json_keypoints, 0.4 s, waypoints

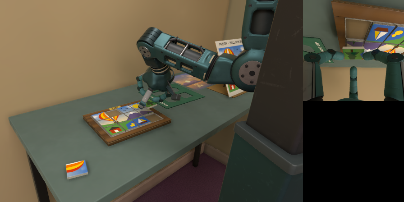R 355 129 62, 46 20 -86, 4 97 24, 41, tips 0 -34 139, 29 17 138, -16 10 132. Base. Camera -304 357 376, 85 -33 -42, -34 -94 4
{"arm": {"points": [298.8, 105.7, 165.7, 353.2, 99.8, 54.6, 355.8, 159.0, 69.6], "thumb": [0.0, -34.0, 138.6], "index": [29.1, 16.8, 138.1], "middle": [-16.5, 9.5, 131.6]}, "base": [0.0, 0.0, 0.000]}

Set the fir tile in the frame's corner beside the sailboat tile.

{"arm": {"points": [260.8, 101.7, 153.6, 314.8, 97.3, 44.1, 321.5, 141.7, 55.4], "thumb": [0.0, -23.6, 133.1], "index": [16.0, 9.2, 131.4], "middle": [-16.5, 9.0, 131.5]}, "base": [0.1, 0.0, 0.000]}
